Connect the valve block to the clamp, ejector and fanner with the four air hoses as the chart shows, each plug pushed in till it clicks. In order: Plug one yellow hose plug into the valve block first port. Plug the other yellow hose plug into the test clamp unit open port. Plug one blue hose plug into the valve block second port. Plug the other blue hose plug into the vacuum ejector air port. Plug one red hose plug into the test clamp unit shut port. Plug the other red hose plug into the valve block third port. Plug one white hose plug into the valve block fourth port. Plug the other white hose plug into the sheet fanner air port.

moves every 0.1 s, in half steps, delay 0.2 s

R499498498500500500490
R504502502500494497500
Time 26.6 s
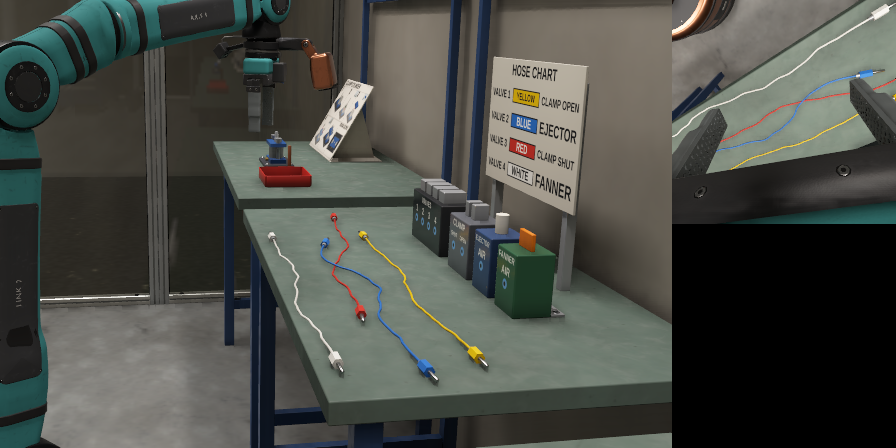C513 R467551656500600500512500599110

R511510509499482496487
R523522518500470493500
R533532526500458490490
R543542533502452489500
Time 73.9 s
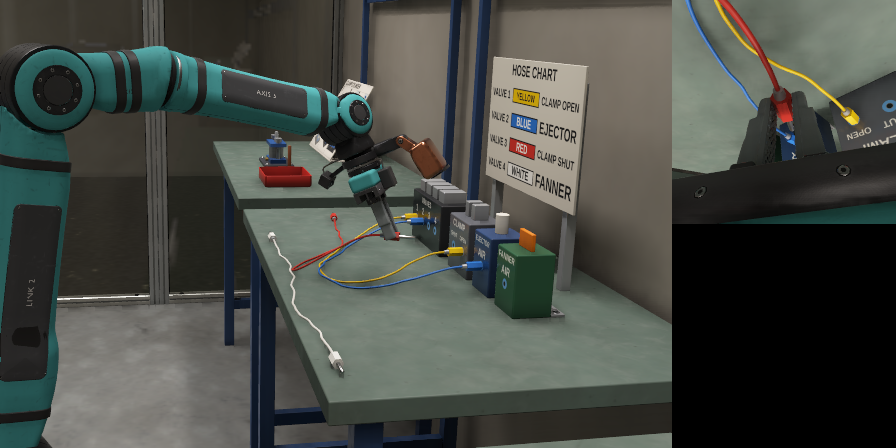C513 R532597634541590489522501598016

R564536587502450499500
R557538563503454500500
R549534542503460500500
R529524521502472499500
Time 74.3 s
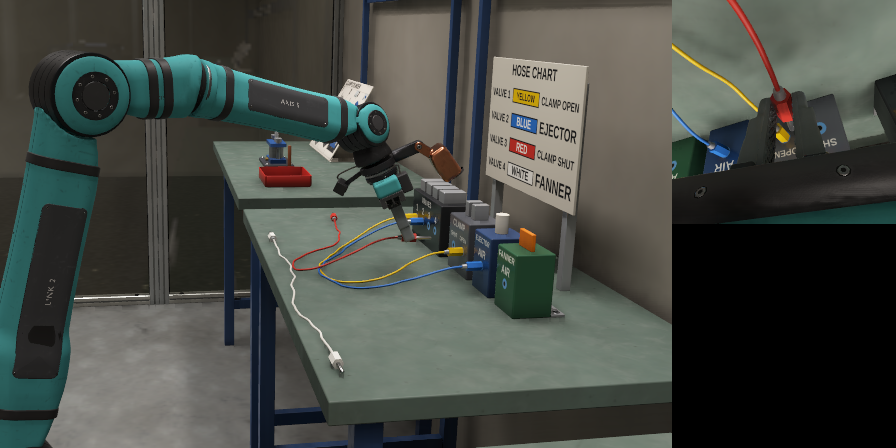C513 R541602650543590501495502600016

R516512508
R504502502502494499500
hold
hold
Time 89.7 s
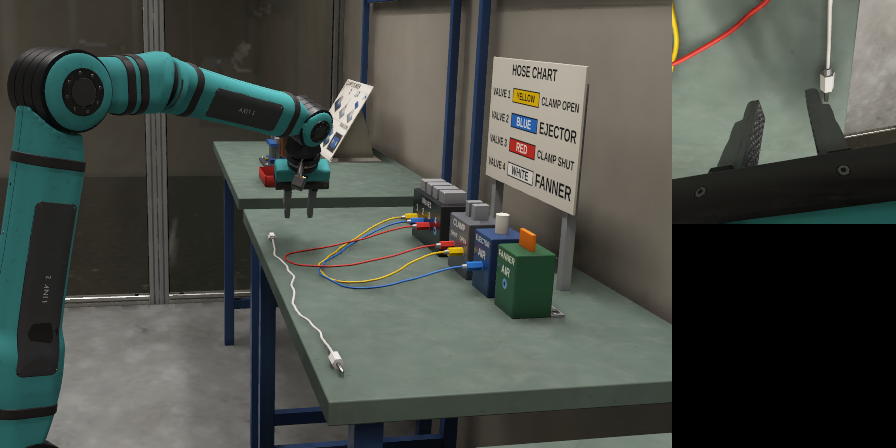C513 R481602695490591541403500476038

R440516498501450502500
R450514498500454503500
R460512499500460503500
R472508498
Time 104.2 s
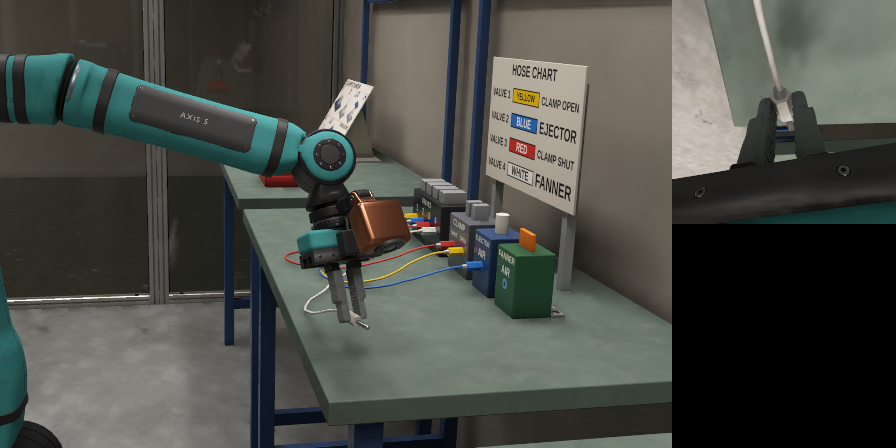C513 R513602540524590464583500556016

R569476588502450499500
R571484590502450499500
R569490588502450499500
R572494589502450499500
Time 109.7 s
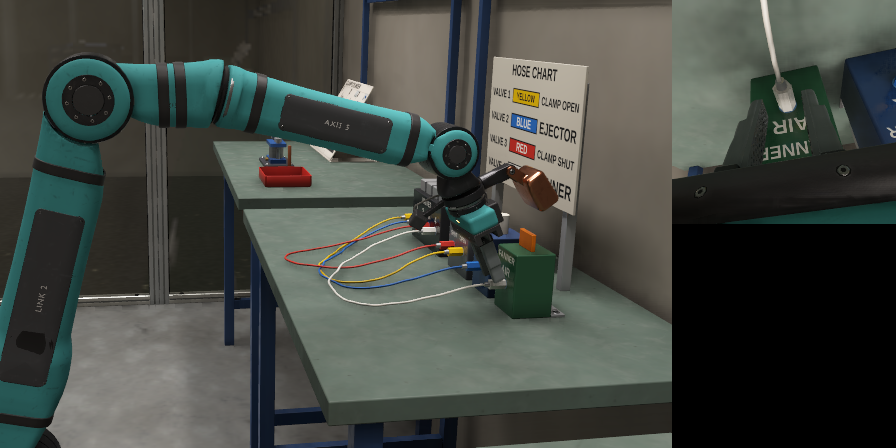C513 R570601592540591510478500598032

R409400481
R406406481
R412422483
R425438484
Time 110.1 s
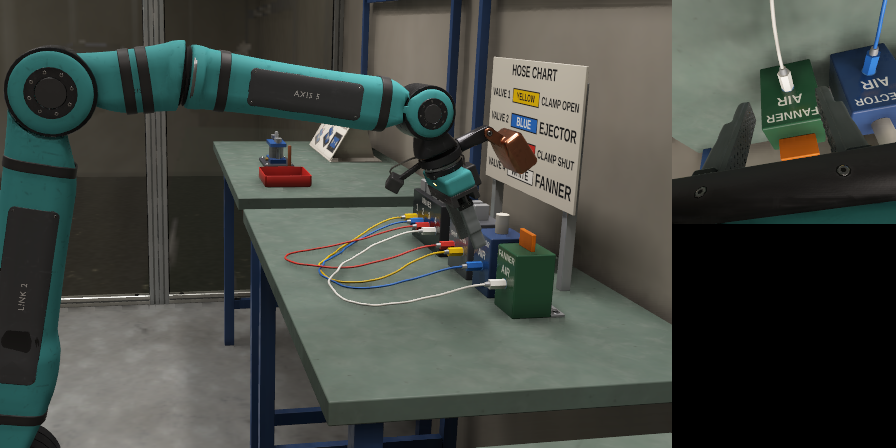C513 R559585589541591510478500598055

R450460488
R473476492
hold
hold
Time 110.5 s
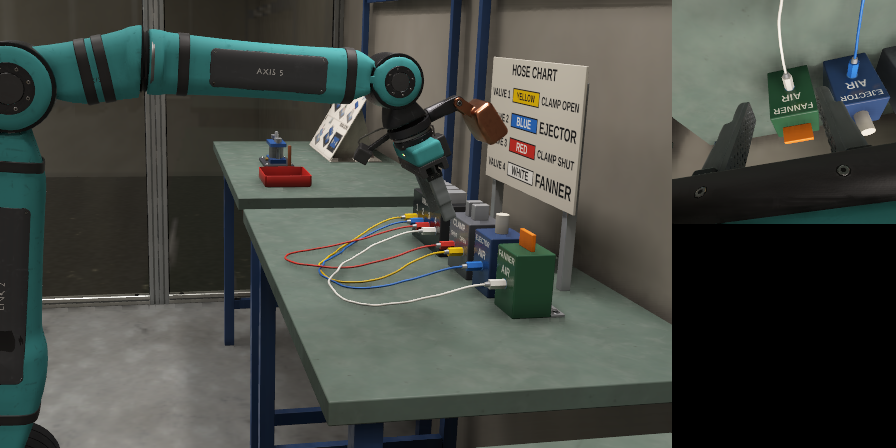C513 R546574587541591510478500598055

hold
hold
hold
hold
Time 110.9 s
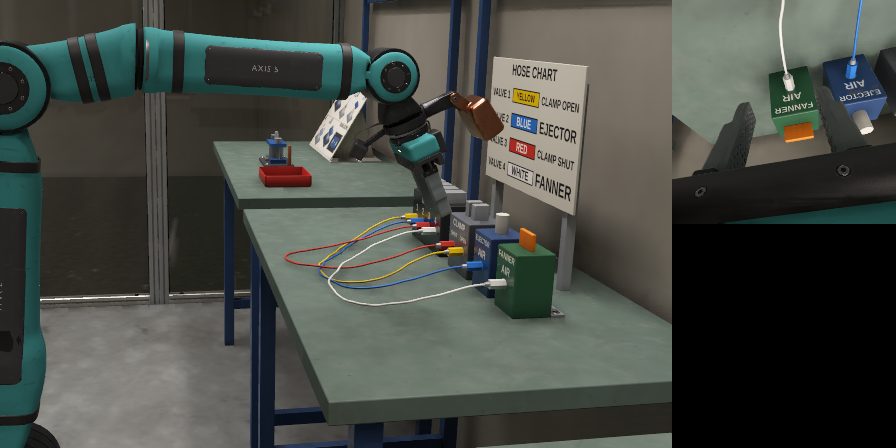C513 R545573586540591510478500598055

hold
hold
hold
hold
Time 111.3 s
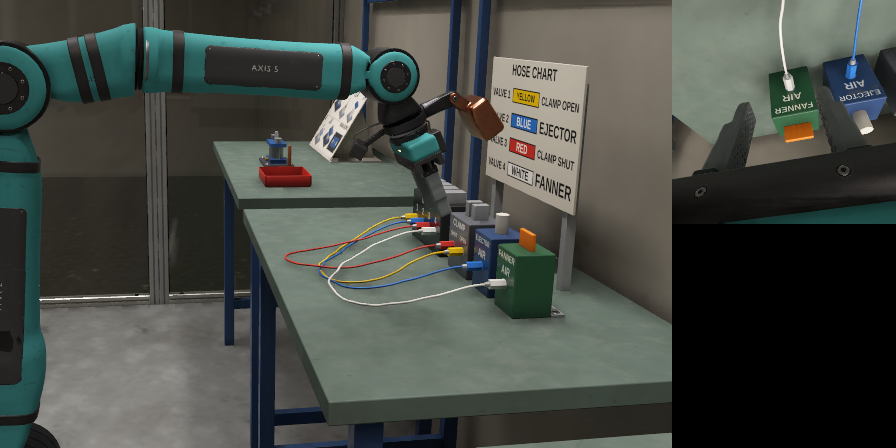C513 R545573586540591510478500598055

hold
hold
hold
hold
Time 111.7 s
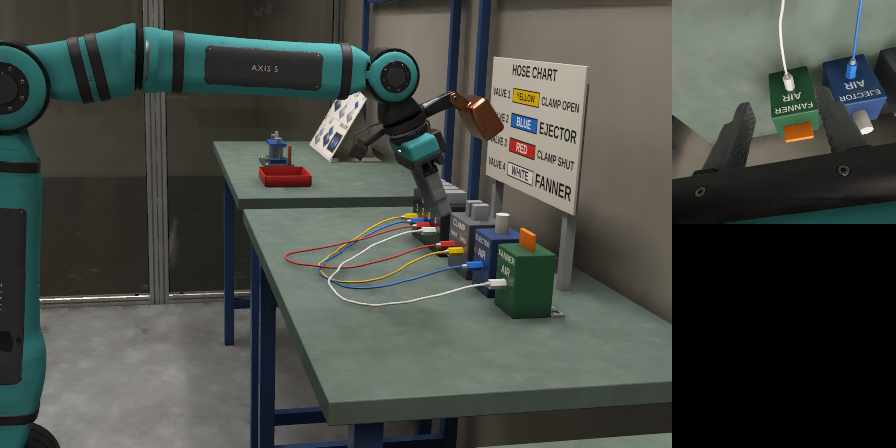C513 R545573586540591510478500598055

done
